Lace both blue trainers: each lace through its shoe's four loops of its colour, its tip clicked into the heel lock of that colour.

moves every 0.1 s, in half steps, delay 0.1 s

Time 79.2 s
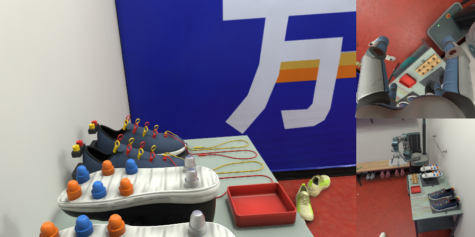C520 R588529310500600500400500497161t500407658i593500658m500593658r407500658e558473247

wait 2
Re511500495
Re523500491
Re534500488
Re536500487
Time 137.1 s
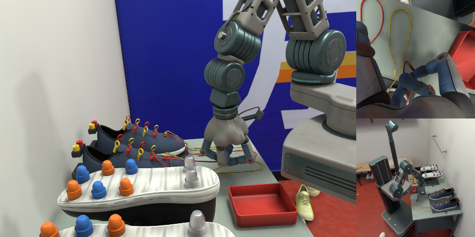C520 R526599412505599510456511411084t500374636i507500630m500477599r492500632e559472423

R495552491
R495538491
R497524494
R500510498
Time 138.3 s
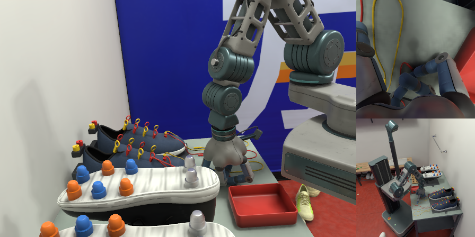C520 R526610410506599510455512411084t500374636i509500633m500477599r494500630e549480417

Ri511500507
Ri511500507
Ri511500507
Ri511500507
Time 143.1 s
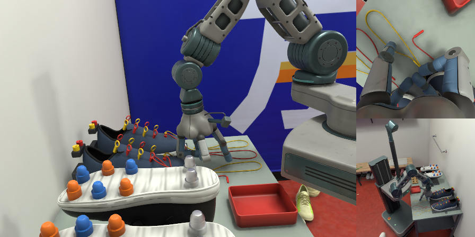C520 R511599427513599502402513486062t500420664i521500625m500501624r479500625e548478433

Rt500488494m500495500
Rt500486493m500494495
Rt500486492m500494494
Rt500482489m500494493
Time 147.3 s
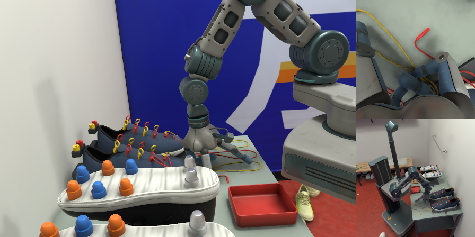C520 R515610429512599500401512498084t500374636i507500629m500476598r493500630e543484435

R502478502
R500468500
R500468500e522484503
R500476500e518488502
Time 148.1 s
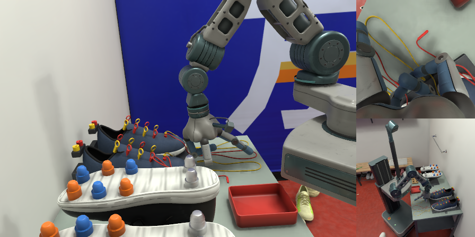C520 R515603430512599500401512498084t500374636i507500631m500476598r493500632e548479435

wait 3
R494484501500504502500
R484464502498510502500
R473438505496518503500
R459420507495524507500
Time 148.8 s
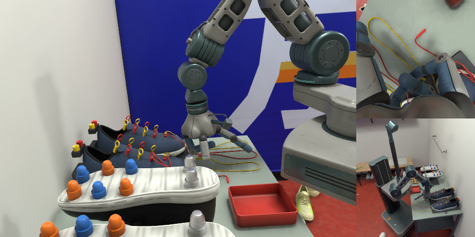C520 R513599430512599499401512501084t500374636i507500631m500476598r493500632e550478436

R445418505495528509500
R429430501495530509500
R414452497495530507500
R408470494495528507500
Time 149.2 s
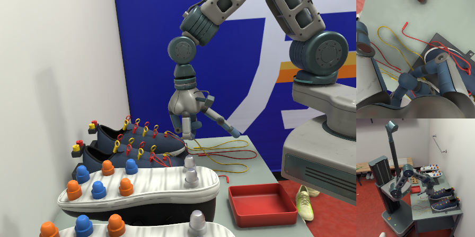C520 R502583430505600494402506520084t500374636i507500631m500476598r493500632e555473439

R423488488497524508500
R450502483497518508500
R483518474499510506500
R506530469
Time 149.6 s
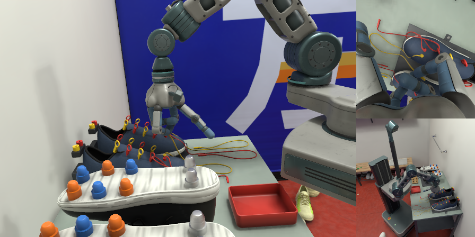C520 R486579428499600491407502537084t500374636i507500631m500476598r493500632e547475438

R517534466
R516530468
R511524475
R504516482
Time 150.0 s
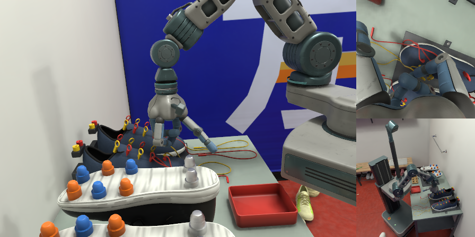C520 R488586421497600491408501539084t500374636i507500631m500476598r493500632e546476435

hold
R500500498
hold
hold
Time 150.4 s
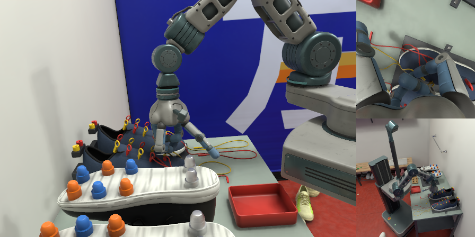C520 R489588419497600491408501539084t500374636i507500631m500476598r493500632e545477434

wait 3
R494500501498506502500i497500497r503500497e505510507
R488500502496512501500e497508508
R483500506496514501500e491506507
R477500507496512501500
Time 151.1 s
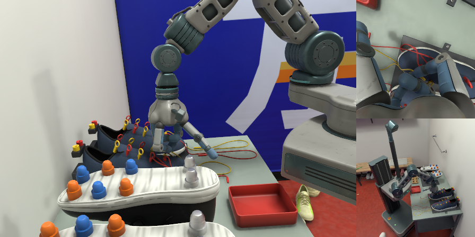C520 R488588419496599489409501543084t500374636i507500631m500476598r492500632e545478435

R481500508
R487500508500504500500i498500498r502500498
R485498504499510504500
R487496504497520508500
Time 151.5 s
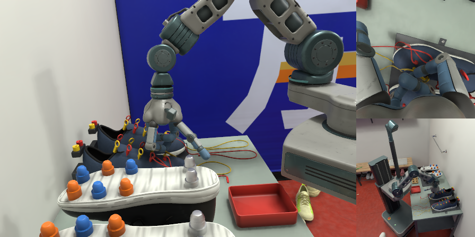C520 R483588420495599488412501548084t500374636i507500631m500476598r492500632e543479436

R489496505496532514500
R490496501496540518500
R490496499499538520500
R492496503504532519500
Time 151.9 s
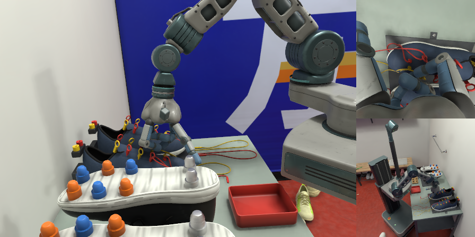C520 R480587421484598488425496566084t500374636i507500631m500476598r492500632e546478436

R491498507508520517500
R491500509512510514500
R493504505513504510500
R496508501509502507500
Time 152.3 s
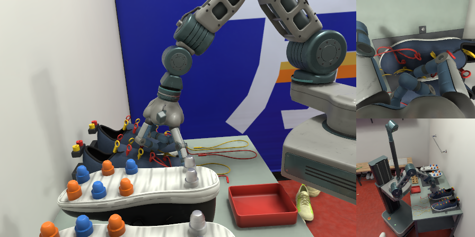C520 R478587422470595496438484576084t500374636i507500632m500476598r492500632e549476433

R496510499505500505500i499500499
R498508500504500503500
hold
R500502500
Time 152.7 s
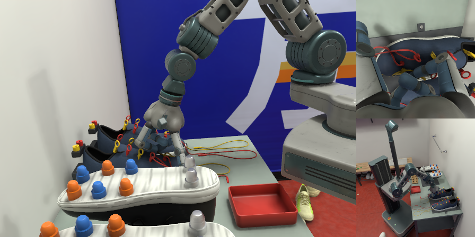C520 R477589422467594501439477576084t500374636i507500631m500476598r493500631e549476431

hold
hold
Ri499500500r496500503
Ri499500500r498500500
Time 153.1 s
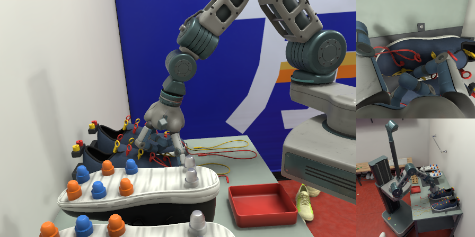C520 R477589422466594501439477576084t500374636i507500631m500476598r493500631e549476431

Ri500500499
Ri501500500r496500503
Ri501500500r496500503
Rr496500503
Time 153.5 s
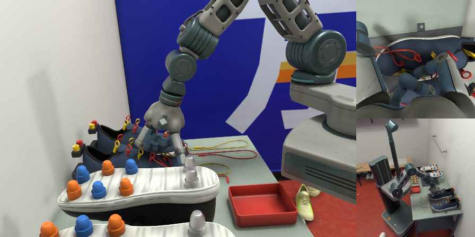C520 R477589422466594501439477576084t500374636i507500630m500476598r490500633e549476431

Rr496500503
Rr496500503
Ri500500501r496500503
Rr496500503
Rr496500503
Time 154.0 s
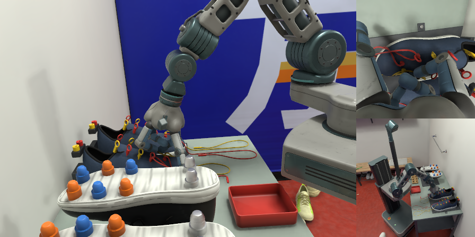C520 R477589422466594501439477576084t500374636i507500631m500476598r483500638e549476431

Rr496500503
Rr488500506
R498500498r488500506
R498498498r488500505
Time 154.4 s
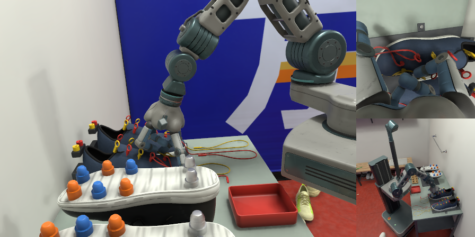C520 R477589422466594501439477576084t500374636i507500631m500476598r476500642e549476431

R499496496r487500505
R499492496r487500504
R504482499497500504500r487500504
R512472502493498507500r487500503
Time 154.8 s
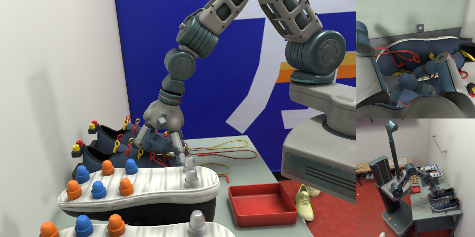C520 R477587421466594501439477576084t500374636i507500631m500476598r461500648e549476431

R519466513482492516500r490500503
R519466521469484524500r495500503
R520468529457482533500
R518472533451480538500r499500502
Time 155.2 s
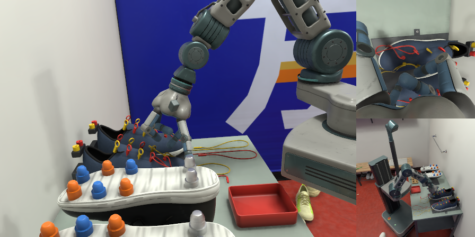C520 R480580423455588483436481575084t500374636i507500631m500476598r450500652e559472438

R513482536446480539500r498500502
R507492537449484538500r498500502
R502496533460488531500r497500502e492574590
R499500522473492521500r497500502
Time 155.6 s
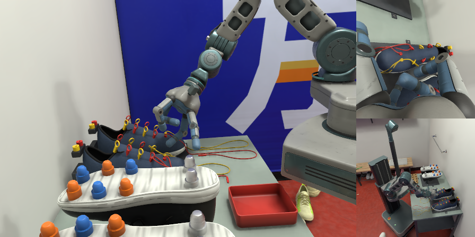C520 R482577430439562450431490572084t500374636i507500631m500476598r448500654e563479457

R500500512487496510500r496500502
R499500504r496500502
R500500500498500502500r496500502
Rr496500502
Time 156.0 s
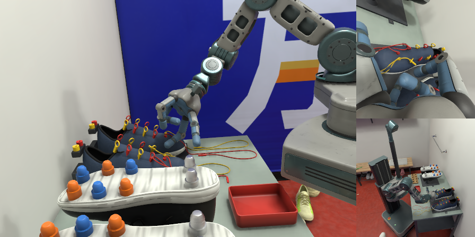C520 R482576431437553444430491571084t500374636i507500631m500476598r443500656e562487465

Rr495500501
Rt500517514i510500495m500510510r514500494
Rt500558531m500535524r537500471
Rt500599527i509500496m500538523r535500472
